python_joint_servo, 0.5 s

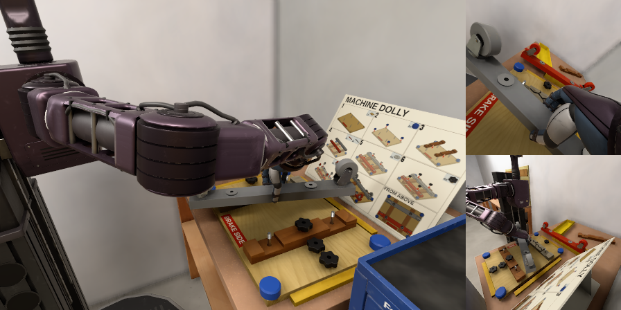R joints 84 71 -97 91 125 -61 -63, 447 -283 88, -10 4 -99, 32 95 1, 36, tips 12 16 104, 17 65 105, 3 64 106, -10 62 102, -24 61 92. Torso joints 647. Base. Camera 120 -725 435, 42 81 -41, 87 -49 -7
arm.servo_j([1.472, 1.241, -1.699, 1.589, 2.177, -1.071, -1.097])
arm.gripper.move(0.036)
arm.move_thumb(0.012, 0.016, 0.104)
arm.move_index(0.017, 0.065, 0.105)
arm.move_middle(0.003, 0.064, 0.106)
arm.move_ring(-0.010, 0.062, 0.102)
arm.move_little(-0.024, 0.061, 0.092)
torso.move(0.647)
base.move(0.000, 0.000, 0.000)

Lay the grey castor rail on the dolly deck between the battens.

arm.servo_j([1.372, 1.201, -1.702, 1.545, 2.191, -1.100, -1.302])
arm.gripper.move(0.022)
arm.move_thumb(0.015, 0.058, 0.085)
arm.move_index(0.017, 0.042, 0.099)
arm.move_middle(0.004, 0.050, 0.101)
arm.move_ring(-0.010, 0.057, 0.101)
arm.move_little(-0.023, 0.059, 0.092)
